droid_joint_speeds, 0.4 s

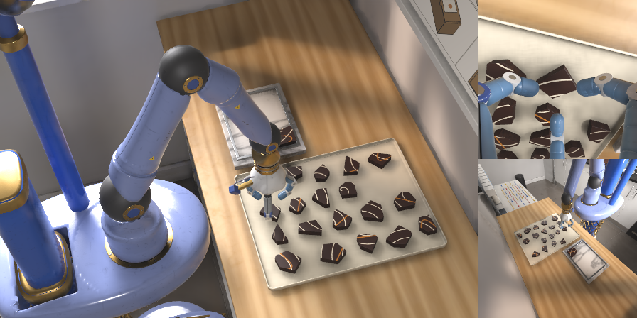R joints -9 26 0 132 0 23 -62, 392 52 887, -1 0 -100, 33 94 -1, 48, tips 0 -32 133, 28 16 133, -28 16 132. Torso joints 577. Base. Camera 118 -1040 2428, 12 63 -77, 96 -28 -8

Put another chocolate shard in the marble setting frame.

[0.00, 0.19, 0.00, 0.00, -0.01, -0.21, 0.01, 0.66, 0.000, 0.000, 0.000, 0.000, 0.000, 0.000, 0.000, 0.000, 0.000, 0.000, 0.000, 0.000, 0.000]
